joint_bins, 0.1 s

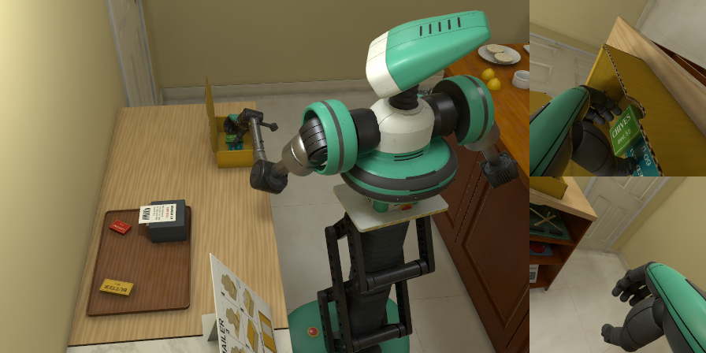R joints -16 33 23 121 64 -66 -30, 410 -319 1023, 22 13 -97, 84 48 26, 42, tips 15 19 124, 21 75 126, 4 75 126, -13 75 122, -27 77 110. L joints 28 20 -19 73 3 -52 -5, 621 297 910, 16 40 -90, -97 26 -6, 62, tips 13 -7 124, 21 -84 125, 4 -84 126, -12 -84 121, -27 -86 109. Torso joints 397. Base. Camera -939 700 2126, 71 -24 -66, -32 -95 0

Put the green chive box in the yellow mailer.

128 128 128 128 128 128 128 110 128 128 128 128 128 128 128 128 128 128 128 128 128 128 128 129 130 129 136 130 120 126 171 129 127 128 128 128 128 128 128 128 128 128 128 128 128 128 128 128 128 128
